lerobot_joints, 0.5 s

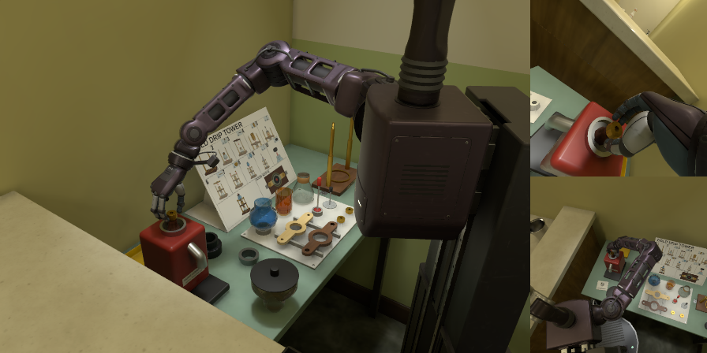R joints 100 51 -132 90 124 -23 -38, 529 -205 249, 0 0 -100, 63 78 0, 30, tips 12 17 105, 20 60 105, 5 60 105, -8 34 54, -18 33 49. Torso joints 781. Base. Camera 241 658 860, 6 -86 -50, -100 -7 0
{"j1.pos": 99.9, "j2.pos": 50.8, "j3.pos": -131.8, "j4.pos": 90.0, "j5.pos": 123.8, "j6.pos": -22.7, "j7.pos": -38.0, "grip.pos": 37, "thumb_x.pos": 12.4, "thumb_y.pos": 17.5, "thumb_z.pos": 104.6, "index_x.pos": 20.1, "index_y.pos": 60.2, "index_z.pos": 105.2, "middle_x.pos": 5.1, "middle_y.pos": 60.2, "middle_z.pos": 105.4, "ring_x.pos": -8.2, "ring_y.pos": 33.8, "ring_z.pos": 53.7, "little_x.pos": -17.8, "little_y.pos": 32.5, "little_z.pos": 49.0, "t1.pos": 781.3, "forward.pos": 0.0, "left.pos": 0.0, "turn_left.pos": 0.0}

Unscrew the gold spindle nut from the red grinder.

{"j1.pos": 108.0, "j2.pos": 47.2, "j3.pos": -144.4, "j4.pos": 98.2, "j5.pos": 77.6, "j6.pos": -13.2, "j7.pos": 27.6, "grip.pos": 37, "thumb_x.pos": 12.5, "thumb_y.pos": 17.4, "thumb_z.pos": 104.6, "index_x.pos": 20.1, "index_y.pos": 59.5, "index_z.pos": 105.2, "middle_x.pos": 5.1, "middle_y.pos": 60.3, "middle_z.pos": 105.3, "ring_x.pos": -8.2, "ring_y.pos": 33.8, "ring_z.pos": 55.7, "little_x.pos": -17.3, "little_y.pos": 32.5, "little_z.pos": 49.1, "t1.pos": 780.9, "forward.pos": 0.0, "left.pos": 0.1, "turn_left.pos": 0.0}
